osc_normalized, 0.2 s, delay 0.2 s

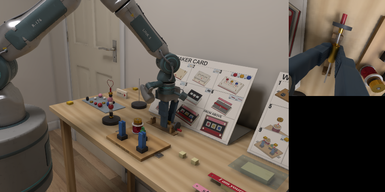R 606 -104 832, 0 0 -100, -95 -32 0, 14. Base. Camera 177 -872 1245, 38 87 -32, 92 -40 2

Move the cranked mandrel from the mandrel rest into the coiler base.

[-0.004, -0.001, 0.010, 0.000, 0.000, 0.000, 1.00, 0.000, 0.000, 0.000]
